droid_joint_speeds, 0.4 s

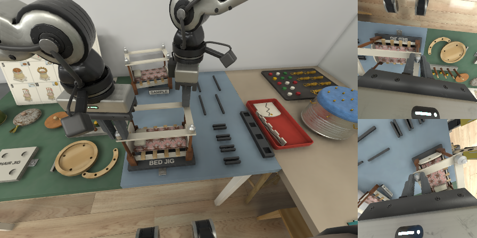R joints 133 13 -133 100 -48 60 161, 423 -64 175, 0 0 -100, -98 22 0, 17. L joints 112 38 -100 126 -74 83 -103, 324 108 175, 0 0 -100, 15 99 0, 17. Torso joints 373. Base. Head -6 49. Camera 118 -9 443, 66 -7 -75, -11 -99 0

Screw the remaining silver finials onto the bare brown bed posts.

[0.00, 0.00, 0.00, 0.00, 0.00, 0.00, 0.01, 0.71, 0.00, 0.00, 0.00, 0.00, -0.01, 0.00, -0.01, 0.71, 0.000, 0.000, 0.000, 0.000, 0.00, 0.00]
